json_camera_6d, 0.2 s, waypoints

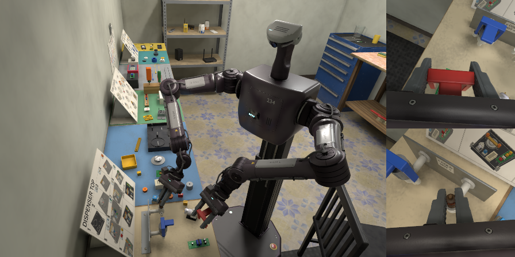R -142 326 1116, -48 88 -1, -75 -41 52, 11. L 23 356 987, -60 79 14, -52 -51 69, 54. Base. Camera 1037, 4 -82 -58
{"right": {"position": [-0.142, 0.326, 1.116], "rotation": [-0.457, -0.256, -0.852, -0.749, -0.406, 0.524], "gripper": 0.011}, "left": {"position": [0.023, 0.356, 0.987], "rotation": [-0.610, -0.342, -0.715, -0.515, -0.514, 0.686], "gripper": 0.054}, "base": [0.000, 0.000, 0.000]}

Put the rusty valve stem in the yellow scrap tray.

{"right": {"position": [-0.142, 0.306, 1.104], "rotation": [-0.462, -0.259, -0.848, -0.743, -0.408, 0.530], "gripper": 0.000}, "left": {"position": [0.023, 0.356, 0.987], "rotation": [-0.610, -0.342, -0.715, -0.515, -0.514, 0.686], "gripper": 0.044}, "base": [0.000, 0.000, 0.000]}
